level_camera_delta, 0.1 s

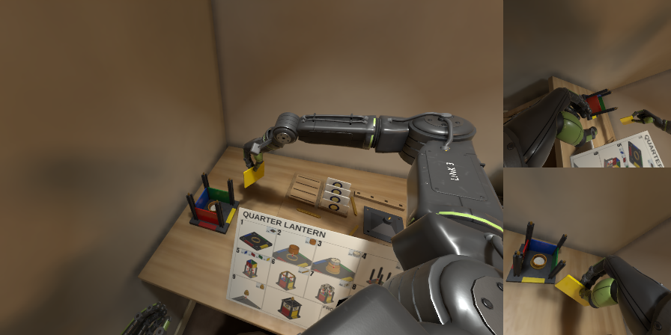R 6 448 507, -1 100 1, -71 -2 70, 0, tips 16 39 124, 24 53 125, 8 52 126, -10 43 56, -22 42 51. L -203 530 95, 62 -8 78, 75 -26 -61, 26, tips 15 -27 124, 21 -67 125, 4 -67 126, -12 -68 122, -27 -70 109. Base. Camera 681, 0 66 75, 100 0 0

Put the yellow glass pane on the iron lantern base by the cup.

R465485482500482500500t500514495i499494498m498492496r500499500l501499501 L500500500500500500499t500500500i500500500m500500500r500501500l500500500
